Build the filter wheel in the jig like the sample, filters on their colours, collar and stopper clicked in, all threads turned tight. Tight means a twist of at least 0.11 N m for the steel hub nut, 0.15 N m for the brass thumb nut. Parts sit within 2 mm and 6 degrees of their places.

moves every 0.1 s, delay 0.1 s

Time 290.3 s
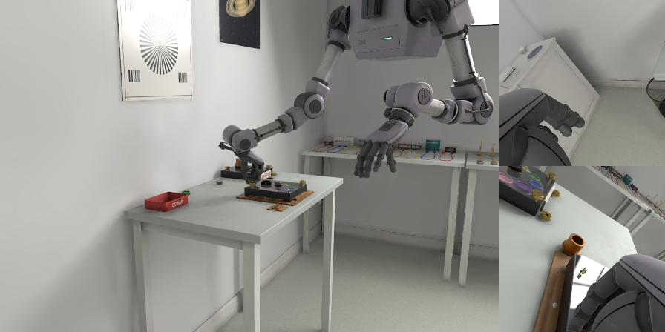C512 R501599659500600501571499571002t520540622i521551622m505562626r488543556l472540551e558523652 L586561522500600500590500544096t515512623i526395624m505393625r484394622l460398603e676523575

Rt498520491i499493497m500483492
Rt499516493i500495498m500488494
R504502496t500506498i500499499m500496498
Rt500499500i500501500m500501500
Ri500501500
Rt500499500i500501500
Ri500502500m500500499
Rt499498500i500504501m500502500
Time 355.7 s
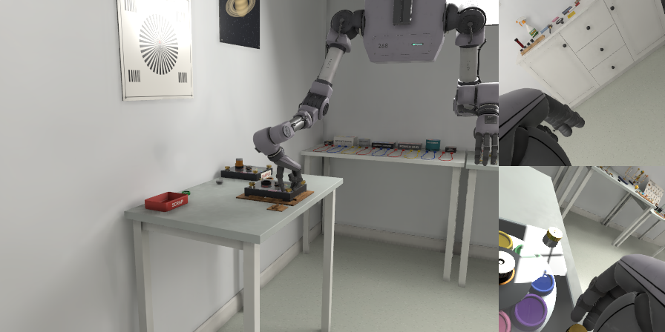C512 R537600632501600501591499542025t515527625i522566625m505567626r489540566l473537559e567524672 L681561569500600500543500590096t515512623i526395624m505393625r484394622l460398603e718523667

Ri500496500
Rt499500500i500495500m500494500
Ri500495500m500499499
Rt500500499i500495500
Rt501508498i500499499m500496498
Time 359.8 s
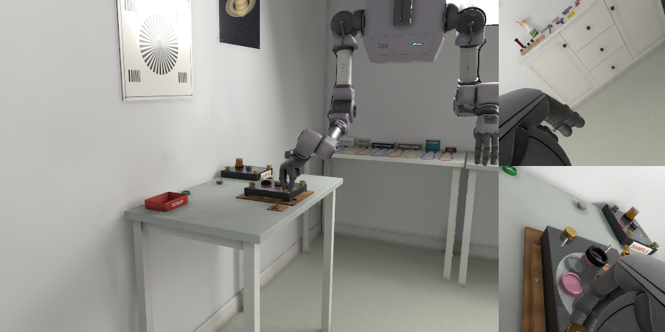C512 R537599632499600501450499586018t515529625i522563625m505562626r488543555l472540551e597530673 L681561569500600500543500590096t515512623i526395624m505393625r484394622l460398603e718523666

R501499500500451500500t500499500
R502501500500443500500t500497500i500503500m500503500
R501501500500445500500t499496500i500504500m500505500r500498504l500499503
R501500500500465501500t500498500i500504500m500504500r500497506l501498505
R501500500499485501500i500502500r500498508l501498506
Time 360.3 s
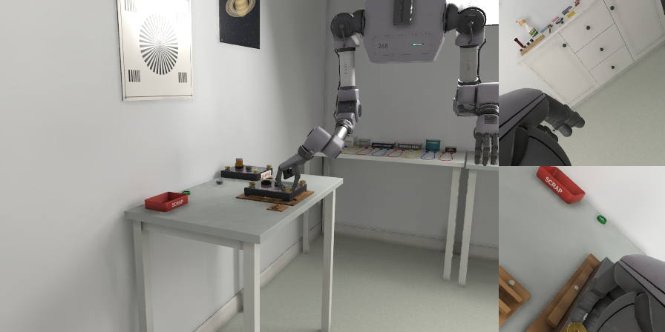C512 R537600632499600502403499526024t515526625i522566625m505566626r488542556l472540551e605530690 L682561569500600500543500590096t515512623i526395624m505393625r484394622l460398603e718523666

Rt500501500i500499500l500499505
Ri500499500m500499500r500500504l500499504
Rt500503500i500498500m500497500r500500503
Rt500506500i500495500m500494500
Rm500494500
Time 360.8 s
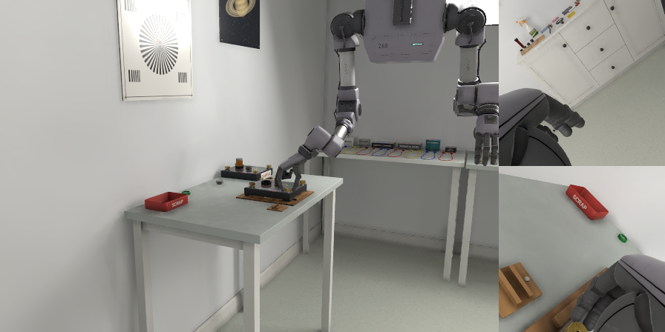C512 R537600632498600501401498513025t515527625i522567625m505566626r489540565l473537559e606530694 L681561569500600500543500590096t515512623i526395624m505393625r484394622l460398603e718523667

Rt500505500i499495500m500497500
R500500500t500505498i500497499m500496498
Rt502516495i499493498m500492496r500500497l500501498
Rt503526490i499488496m500487494l500500497
Rt503528489i499486495m500486494r500500497
R500500500500503500500t503528489i499486495m500485493r500500497l500500498
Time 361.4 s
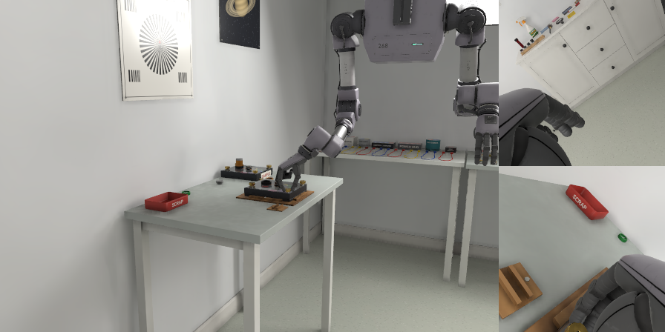C512 R537600631498600501401498513016t515532624i522562625m505562625r489540564l473538557e606530694 L681561569500600500543500590096t515512623i526395624m505393625r484394622l460398603e718523667

R499500500500519500500r500500497l500500498
R499500500500536500500r500500497l500500498
R499500501500544500500r500500497l500500498
R500500502500546500500
R501500503501546500500t510528489r500501497l500501498
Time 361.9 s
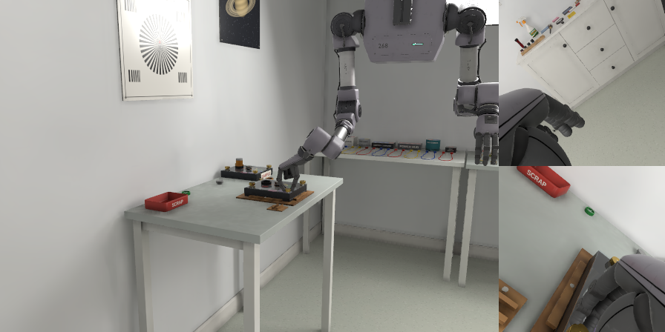C512 R536600631498600500415499553014t510532624i522560625m505562625r489540560l473537554e603531683 L681561569500600500543500590096t515512623i526395624m505393625r484394622l460398603e718523667

R501499502501543500500t513528489
R499499500500528500500
Rt514527489i499485494m500491496r500501499l500501499
R497499498500502500500i499484494m500495498
R496499498500500500500
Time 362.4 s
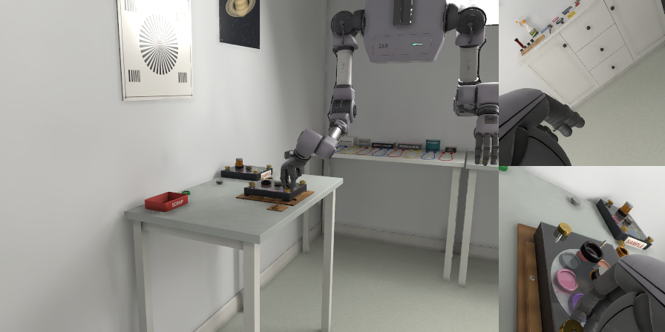C512 R538600632499600502458498591009t511534623i522562625m505554622r488541556l473539552e595530671 L682561569500600500543500590096t515512623i526395624m505393625r484394622l460398603e718523667

Rt509520493i499487496m500499500r500501500l500501499
Rt503507499i500495499m500499500r500501500l500500499
Rt500499500i500500499m500500499r500499500l500499500
R495499498i500500499r500499500l500499501
R496499498t501500500i500501500m500501500
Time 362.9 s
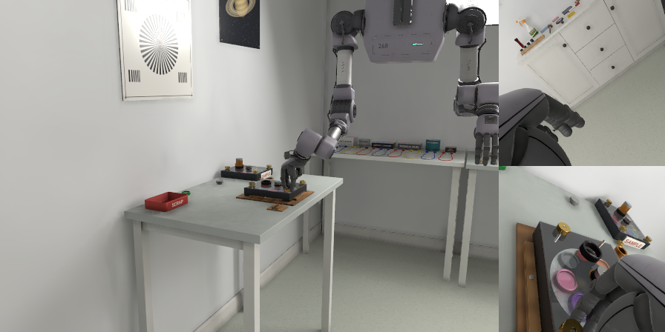C512 R538600632499600502459498591011t510533624i522564626m505554623r488542556l472539551e595530671 L682561569500600500543500590096t515512623i526395624m505393625r484394622l460398603e718523667

Rt501500499m500501500
Rt501498499i500503500m500503500
Rt503493500i501506500m500510501r500499503l500500502
Rt505490501i501507500m500515502r500499505l500499505
Rt505491501i500504500m500515502r500498506
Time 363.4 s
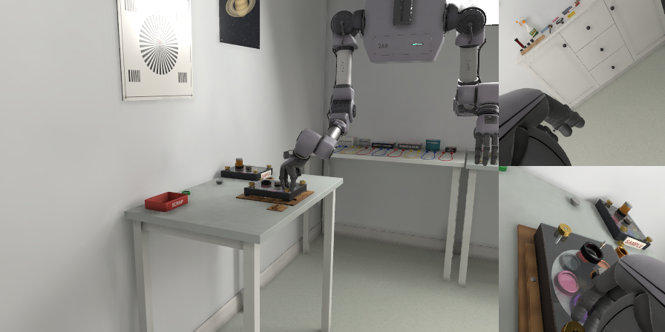C512 R537600632499600502459498591028t513525624i523570625m505565624r488541559l473538554e594530671 L681561569500600500543500590096t515512623i526395624m505393625r484394622l460398603e718523667

Rt502497501i500501500m500506501r500499506l500499505
Rm500500501r500500505
R500499500t500502500
R500492500
R500484500
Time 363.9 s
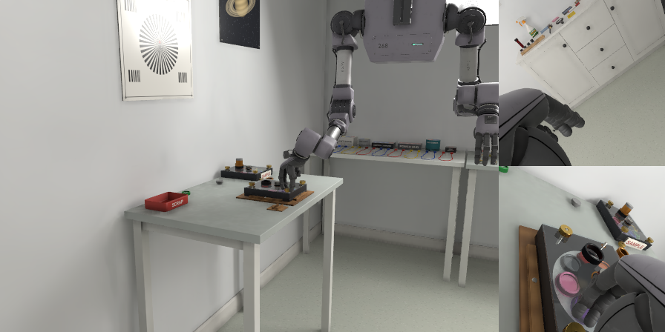C512 R537599632499600502458498591034t515522624i523571625m505571625r489540566l473537559e594530671 L681561569500600500543500590096t515512623i526395624m505393625r484394622l460398603e718523667

R500482500
R500486500
R500492500
R500496500
hold
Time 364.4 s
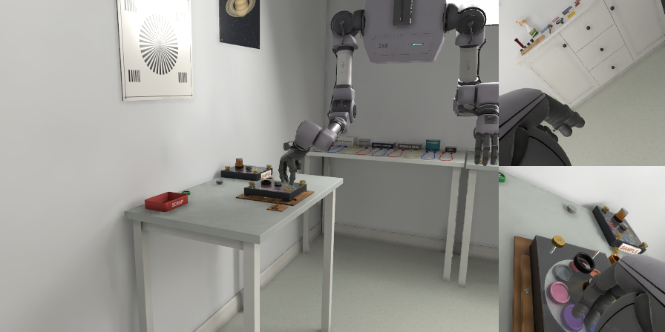C512 R537592632499600502458498591033t515523624i523571625m505571625r489540566l473537559e595530672 L681561569500600500543500590096t515512623i526395624m505393625r484394622l460398603e718523667

hold
hold
B495496502
B486488505
B475480509
B466472513
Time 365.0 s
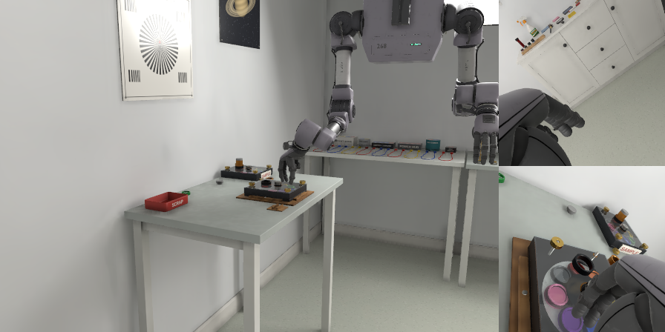C512 R536592635499600502457498590033t515523624i523571625m505571625r489540566l473537559e595530675 L681560573500600500542500591096t515512623i526395624m505393625r484394622l460398603e717523670

B459466517
B454462518
B451459519
B450458520
B452460519
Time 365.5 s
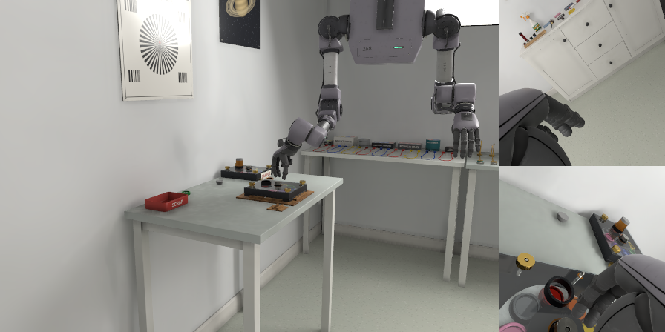C512 R531592657499600502452498588033t515523624i523571625m505571625r489540566l473537559e587530699 L680561605500600500536500593096t515512623i526395624m505393625r484394622l460398603e710523701

B456464517
B462468515
R500500499 B470475512
B478482509
B488490505
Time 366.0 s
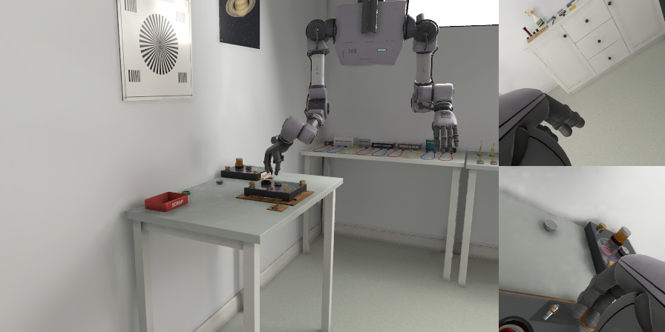C512 R524592677499600502447498585033t515523624i523571625m505571625r489540566l473537559e578530723 L676561633500600500531500595096t515512623i526395624m505393625r484394622l460398603e700523732

hold
hold
hold
hold
hold
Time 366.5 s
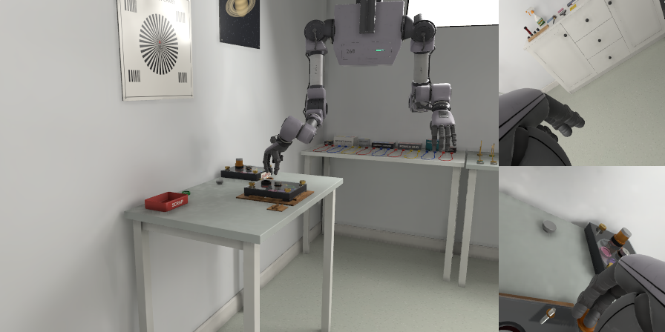C512 R524592678499600501446498584033t515523624i523571625m505571625r489540566l473537559e577530726 L676561635500600500531500595096t515512623i526395624m505393625r484394622l460398603e699523736

hold
R500496501500496500500
R499492504500490500500
R499493508500477500500
R498497513500463500500
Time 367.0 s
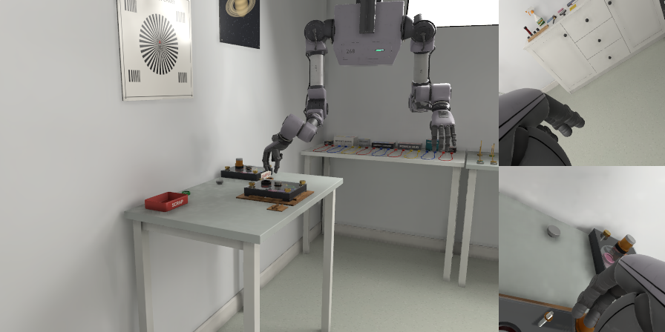C512 R523590679499600501438498578033t515523624i523571625m505571625r489540566l473537559e578530728 L676561635500600500531500595096t515512623i526395624m505393625r484394622l460398603e699523736

R497500516501455500500
R497501517501451500500
R496501517500449500500
R496501517500450500500
R496502517500450500500
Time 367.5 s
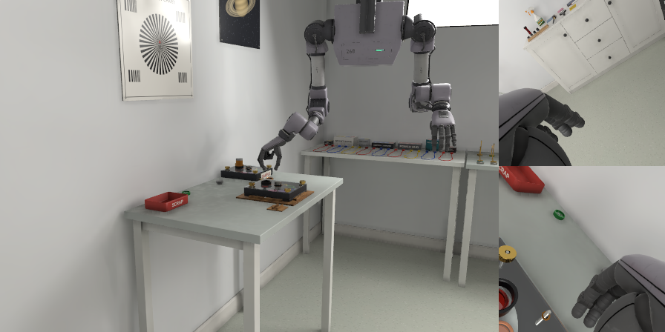C512 R522590687498600502400498505033t515523624i523571625m505571625r489540566l473537559e584529754 L676561635500600500531500595096t515512623i526395624m505393625r484394622l460398603e699523736

R496503516499449499500
R497503517499449499500
R496502517499450499500
R496503517500450499500
R496503517500449499500
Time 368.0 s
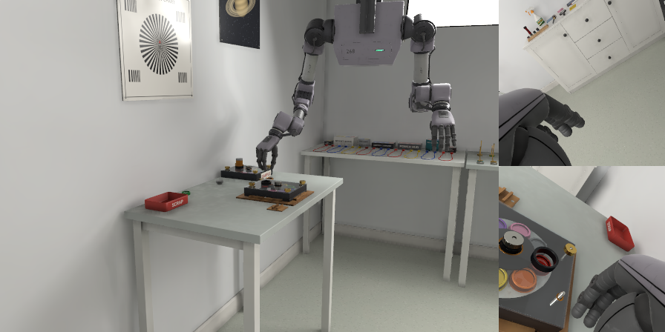C512 R520591696498600501436499423033t515523624i523571625m505571625r489540566l473537559e569518783 L676561635500600500531500595096t515512623i526395624m505393625r484394622l460398603e699523736

R496502516500453499500
R496502514500456499500
R496503514500457499500
R496504514500457499500
R496504515501457499500
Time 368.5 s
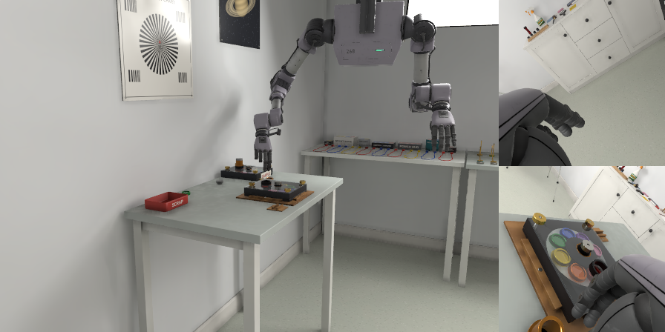C512 R518593704498600500514500401033t515523624i523571625m505571625r489540566l473537559e540502791 L676561635500600500531500595096t515512623i526395624m505393625r484394622l460398603e699523737

R497503514501455498500
R497502514501453498500
R496503515500450498500
R496504516501449498500
R497505516501449498500
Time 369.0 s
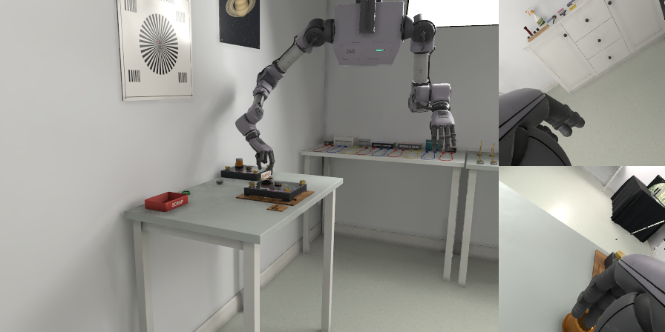C512 R517595712499600499584501446033t515523624i523571625m505571625r489540566l473537559e523496781 L676561635500600500531500595096t515512623i526395624m505393625r484394622l460398603e698523737

R496505516502449499500
R496506516502450500500
R496506516502450500500
R497506515502455499500
R497507513502460499500
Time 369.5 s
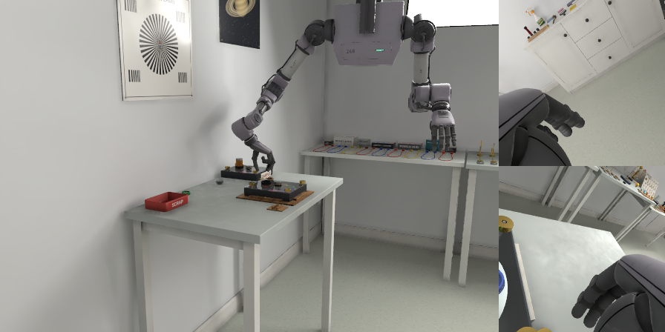C512 R515599721500600500591500541033t515523624i523571625m505571625r489540566l473537559e532513767 L676561635500600500531500595096t515512623i526395624m505393625r484394622l460398603e698523737

R498507509502471500500
R499506506501481501500
R500503503501490501500
hold
R500500500
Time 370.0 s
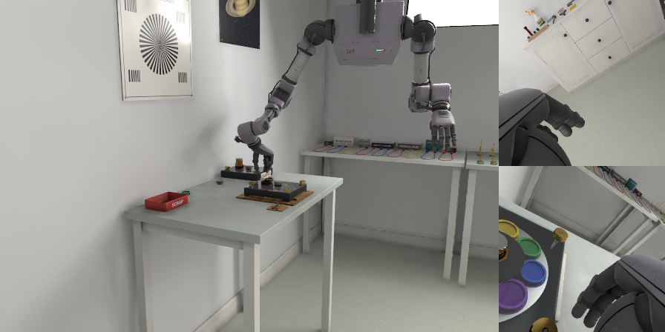C512 R514601724500600501574500567033t515523624i523571625m505571625r489540566l473537559e538518763 L676561635500600500531500595096t515512623i526395624m505393625r484394622l460398603e698523737

hold
R500502500
R500508500
R499513500
R500513500
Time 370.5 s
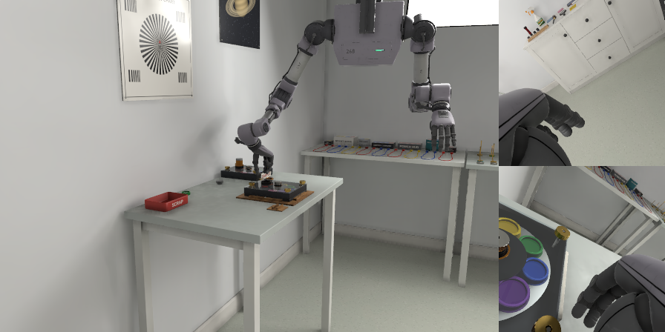C512 R514603724500600501574499567033t515523624i523571625m505571625r489540566l473537559e539518762 L676561635500600500531500595096t515512623i526395624m505393625r484394622l460398603e699523737

R500511501
R500510501
R499509500499500500500
R499507499
R500506500
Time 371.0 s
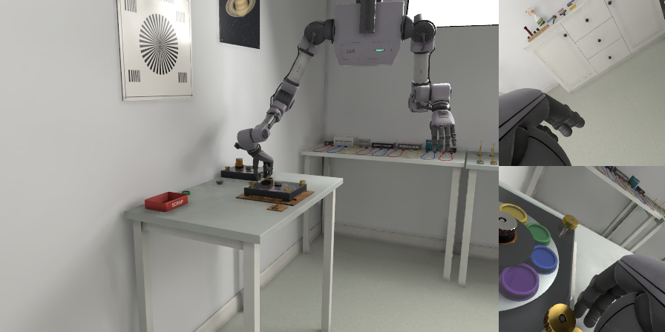C512 R514609724500600500574500567033t515523624i523571625m505571625r489540566l473537559e541521757 L676561635500600500531500595096t515512623i526395624m505393625r484394622l460398603e698523737

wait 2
R500500500
hold
Rt500501500i500498500m500498500
Rt500504500i500495500m500495500
Ri500495500m500495500
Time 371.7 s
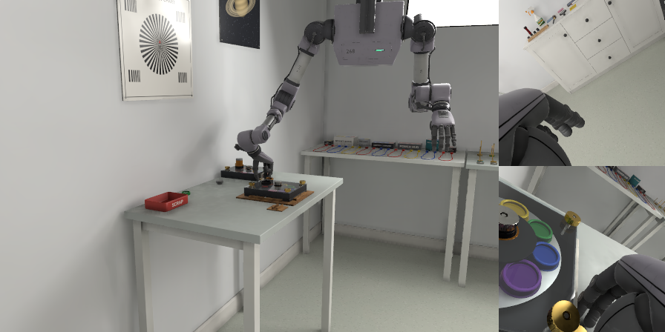C512 R514610724500600500574500567033t515523624i523571625m505570625r489540566l473537559e542521757 L676561635500600500531500595096t515512623i526395624m505393625r484394622l460398603e699523737

Rt500504500i500495500m500495500
Rt500504500i500495500m500495500
Rt500504500i500495500m500495500
Rt500504500i499495500m500494500
Rt500499500i499494500m500500499
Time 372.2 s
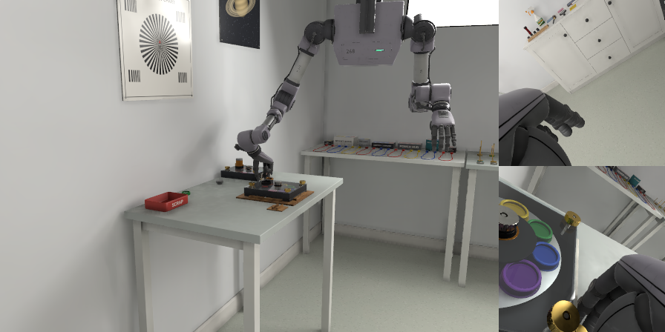C512 R514610724500600500574500567019t515528625i522562626m505562626r489540566l473537559e542521757 L676561635500600500531500595096t515512623i526395624m505393625r484394622l460398603e699523737

Rt500505499i500498499m500498499
Rt501512497i500497498m500496498r500500498l500501498
R500499500t501513497m500495498r500500497l500500497
R500494500t501511497i500496498r500500497
R500487500i500494499m500494498r500500497l500500498
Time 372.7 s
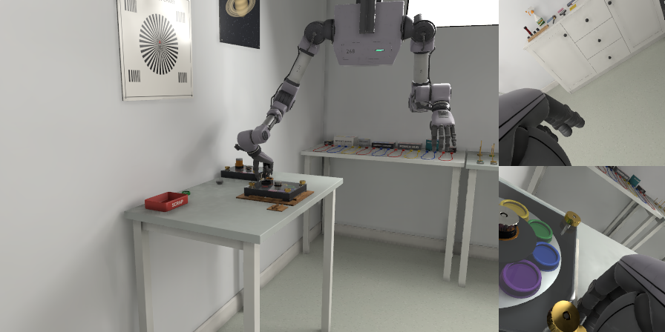C512 R514610724500600500574500567017t515529624i522562625m505562625r489540564l473538557e542521757 L676561635500600500531500595096t515512623i526395624m505393625r484394622l460398603e699523737

R500478500r500500497l500500498
R500473497501501500500r500500497l500500498
R499474485500503500500t501511497i499493498m500493497r500501497l500501498
R499479470500506500500t501513496r500501497l500501498
R499484454500508499500t501514496i499492497m500492497l500501498
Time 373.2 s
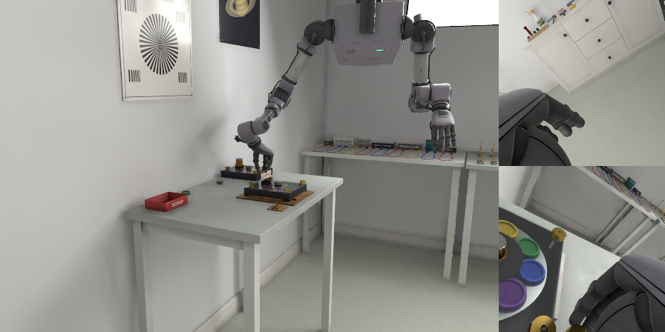C512 R514599722499600501575500566017t515530624i522561626m505562626r489541559l473538554e538518762 L676561635500600500531500595096t515512623i526395624m505393625r484394622l460398603e699523737

R499488444500510499500r500501498l500501498
R498492441500511500500
R498494441500511500500r500501499l500501499
R499497444500511500500
R499499449499510501500
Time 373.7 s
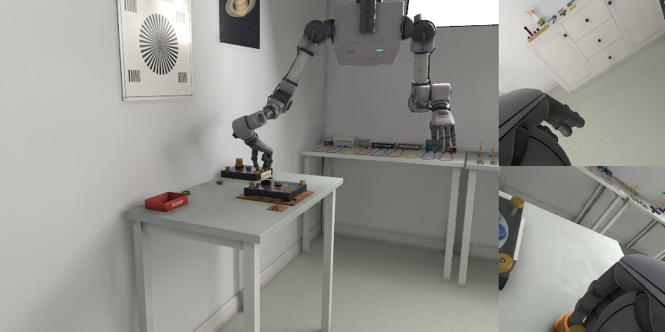C512 R513593694500600501586499551016t515530624i522561625m505561625r488542556l472540551e537521739 L676561635500600500531500595096t515512623i526395624m505393625r484394622l460398603e698523737

R499500461499507501500
R499501473500505500500
R499501487
R500501495
R500501500
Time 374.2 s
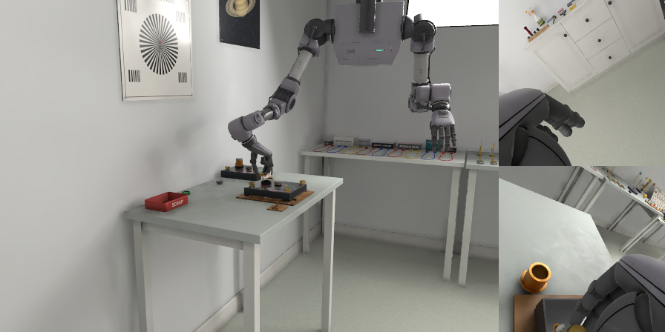C512 R512593676500600501592499540016t515530624i522561625m505561625r488543556l472540551e538520720 L676561635500600500531500595096t515512623i526395624m505393625r484394622l460398603e698523737

hold
hold
R502501507
R504502513
R505503514
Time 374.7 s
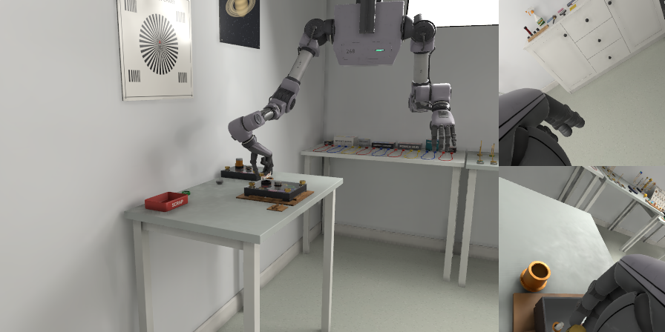C512 R512594676500600501591500540016t515530624i522561625m505561625r488543556l472540551e538520721 L676561635500600500531500595096t515512623i526395624m505393625r484394622l460398603e699523737

R504503509499500500500
R502504504
R500506502
R500506500
R500506500
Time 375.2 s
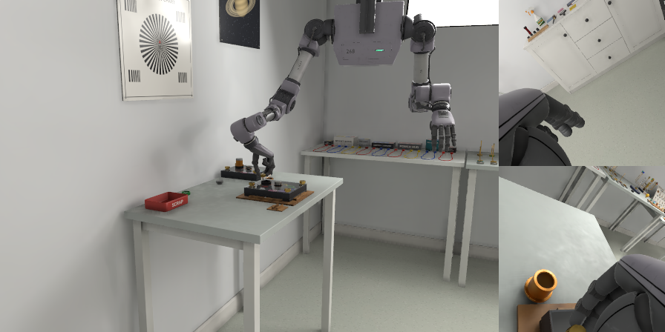C512 R514596681500600500591500540016t515530624i522561625m505561625r488543556l472540551e539521726 L676561635500600500531500595096t515512623i526395624m505393625r484394622l460398603e699523737

R500506500
R500505500
hold
hold
hold
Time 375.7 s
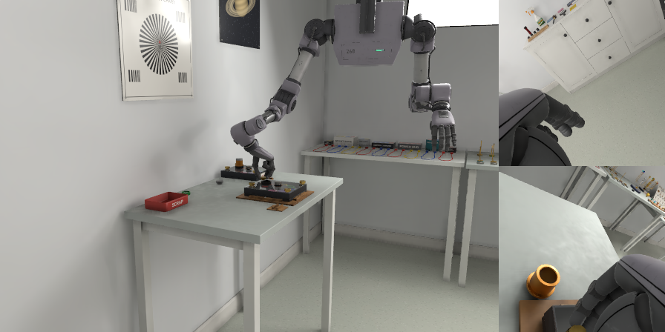C512 R514598681500600500591500540016t515530624i522560625m505561626r488543556l472540551e540521725 L676561635500600500531500595096t515512623i526395624m505393625r484394622l460398603e699523737

R499500501500524501500
R500500501500548501500
R500500501499557500500
R501500501499557500500
R501500501499559500500
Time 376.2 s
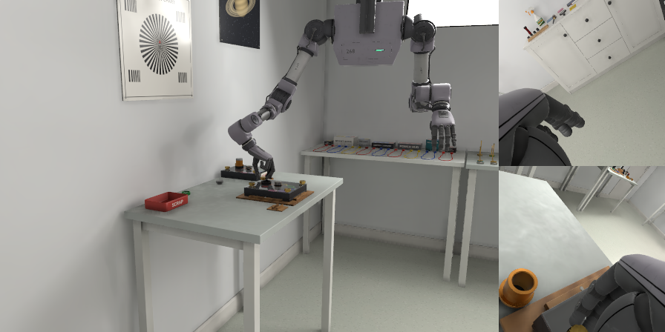C512 R514599681499600500599501488016t514530624i522561625m505562626r488543556l472540551e534520739 L676561635500600500531500595096t515512623i526395624m505393625r484394622l460398603e699523737

R501500500499559500500
R500500500498560500500
R500500500498558501500
R500500500498555501500
R500500500499552501500
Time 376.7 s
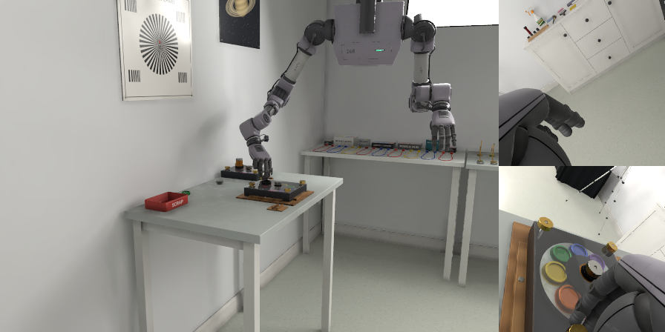C512 R515599680499600501537501407016t514530624i522561625m505562626r488543556l472540551e538516766 L676561635500600500531500595096t515512623i526395624m505393625r484394622l460398603e699523736

R500500500499551501500
R500500499499551501500
R500500499499552502500
R500500499500553502500
R500500499500554502500
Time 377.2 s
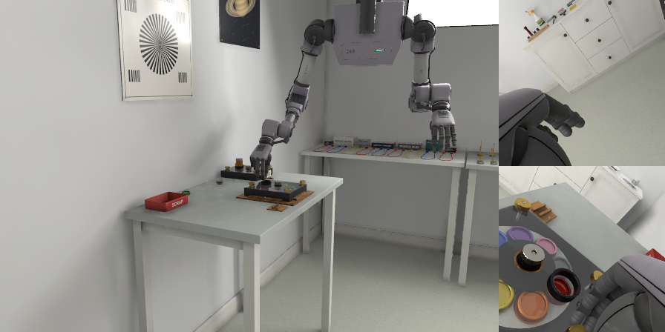C512 R515599679500600501447500415016t515530624i522561625m505562626r488543556l472540551e562524769 L676561635500600500531500595096t515512623i526395624m505393625r484394622l460398603e698523737

R499500500500556501500
R499500500500557501500
R498500500500559501500
R498500500500559501500
R499500500501558501500t503514496
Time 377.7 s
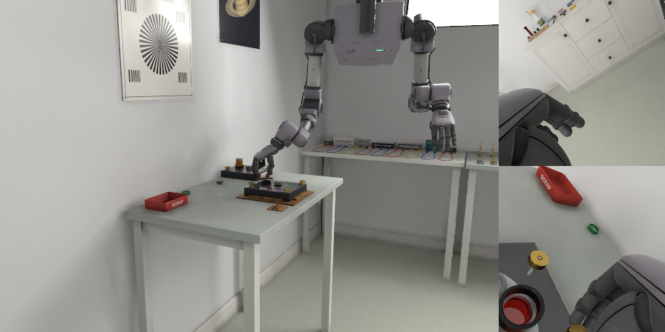C512 R514599679500600500400500501016t515530624i522561625m505561626r488543556l472540551e575530750 L676561635500600500531500595096t515512623i526395624m505393625r484394622l460398603e698523737

R499500500501558501500
R499500501501559500500
R499500501500559500500
R499500501500559500500
R499499501501551500500
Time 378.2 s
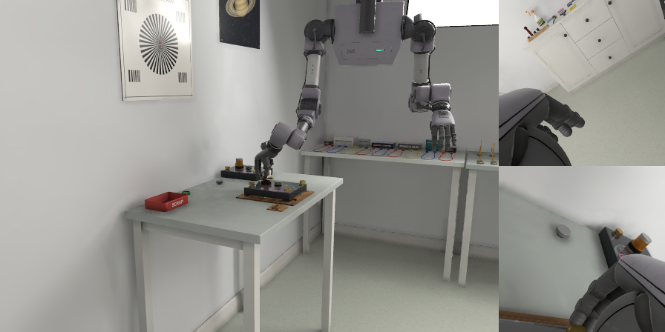C512 R514599680499600500461500592016t516529624i522560625m505561625r488543556l472540551e564528721 L676561635500600500531500595096t515512623i526395624m505393625r484394622l460398603e699523737

R499499500501531499500
hold
hold
hold
hold
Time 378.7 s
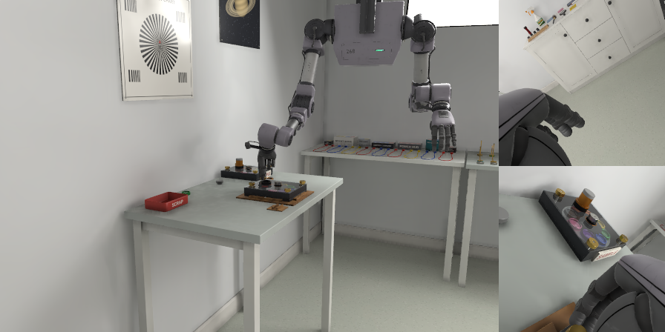C512 R514599680500600501498499600016t516530624i522560625m505561626r488543556l472540551e559526717 L676561635500600500531500595096t515512623i526395624m505393625r484394622l460398603e699523737

R500500500500498500500t501513496i500494498m500493497
R500501500500496500500t500506499i500497500m500497499
R500501500500492500500t500499500i500501500m500501500
R500500500500485500500
R500499500500468500500t500499500m500501500
R501499499500452500500i500501500
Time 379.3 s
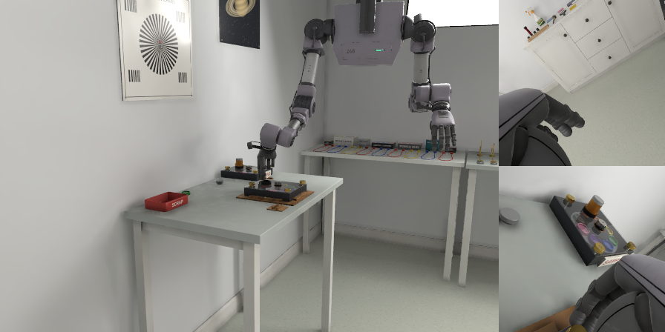C512 R514599680500600501485499599019t516528624i522562625m505563626r488543556l472540551e561527718 L676561635500600500531500595096t515512623i526395624m505393625r484394622l460398603e699523737

R502499500501445500500t500498500i500502500m500501500
R501500500501442500500t500497500i500503500m500502500
R501500500500442500500
R502500500500442500500t500499500i500503500m500503500r500499502l500499502
R502500500500442500500t500501500r500499505l500499504
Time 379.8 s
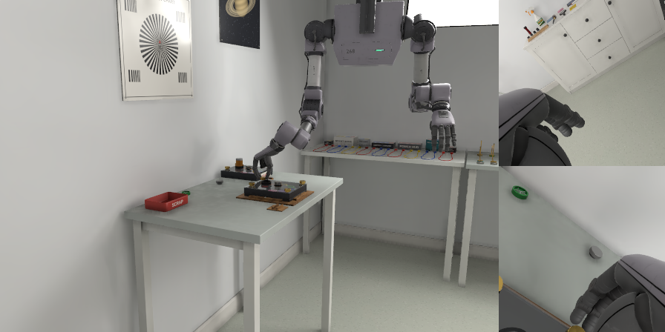C512 R514598680500600502410499544024t516525624i522564625m505565626r488543556l472540551e574531738 L676561635500600500531500595096t515512623i526395624m505393625r484394622l460398603e699523736

R501500500499442500500t500502500r500498506l501498505
R500500501499442500500m500501499r500499506l500499505
R501500501499443500500r500499505l500499504
R501499501499445499500
R500499501499449499500
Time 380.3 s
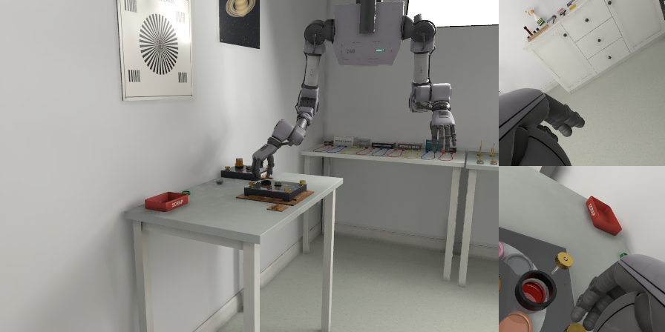C512 R515599680498600502424500435025t516527624i522566625m505567625r489540565l473538558e567526766 L676561635500600500531500595096t515512623i526395624m505393625r484394622l460398603e699523736

R500499500500449499500t499500500l500500501
R500499500500449499500
R500499500500450499500
R500499501500448498500
R500499500500448498500
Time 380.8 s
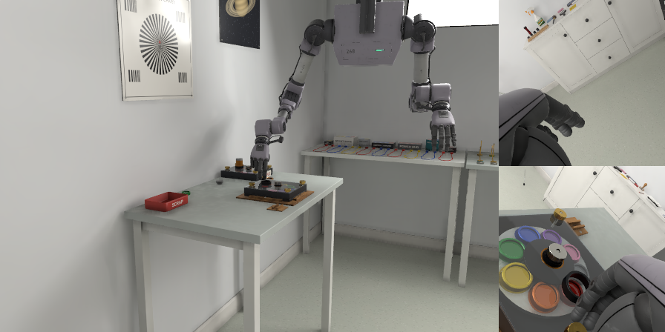C512 R515599680497600501497501400025t515527624i522566625m505567625r489540566l473538559e549519771 L676561635500600500531500595096t515512623i526395624m505393625r484394622l460398603e699523737

R500499500500445498500
R500499500501442498500
R500498499501442498500
R500498499501442498500
R500499500501443498500
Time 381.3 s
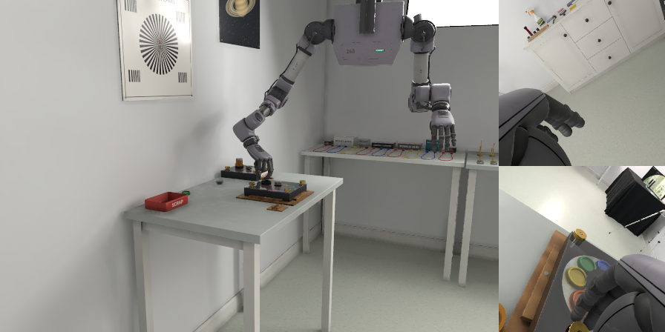C512 R514599681497600500583502444025t515527624i522566625m505567625r489540566l473538560e533517754 L676561635500600500531500595096t515512623i526395624m505393625r484394622l460398603e698523737

R500499500502442499500
R500500499502442499500
R501501499502441499500
R500501499502442500500
R501501499502448500500
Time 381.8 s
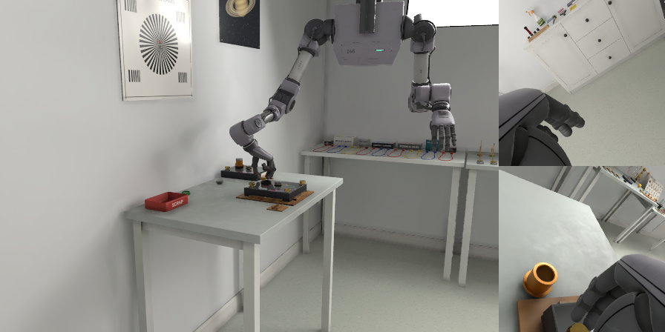C512 R514599680500600499590501543025t515527624i522566625m505567625r489540566l473538560e540522724 L676561635500600500531500595096t515512623i526395624m505393625r484394622l460398603e698523737

R501500499502471500500
R501499500502489500500
hold
hold
R500500500
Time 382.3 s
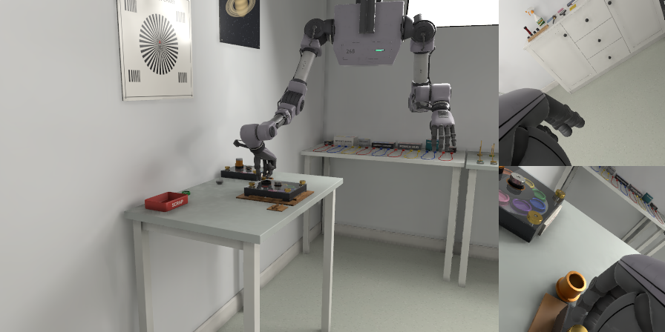C512 R514599680500600500559499581025t515527624i522566625m505567625r489540566l473538560e548523716 L676561635500600500531500595096t515512623i526395624m505393625r484394622l460398603e698523737

Rt500501500
Rt500504500i500496500m500497500
Rt500505500m500496500
Rt501500500i500495500m500496500
Rt500499500i500495500m500496500
Ri500495500m500500501
